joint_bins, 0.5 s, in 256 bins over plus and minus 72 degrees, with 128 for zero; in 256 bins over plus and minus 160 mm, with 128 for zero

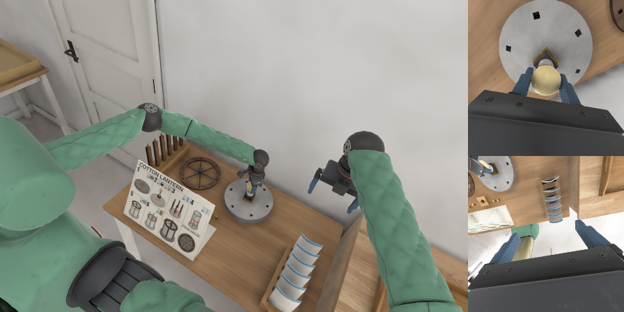R joints 3 113 10 115 116 -91 27, 570 -551 1350, 0 0 -100, 0 -100 0, 110. L joints 84 -1 -105 68 -90 73 -160, 814 -248 897, 0 0 -100, 77 64 0, 50. Torso joints 770. Base. Camera 2 -463 1981, 63 26 -73, 49 -86 11

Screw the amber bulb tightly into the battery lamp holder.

128 128 128 128 128 128 128 255 128 128 128 128 128 128 139 152 128 128 128 128
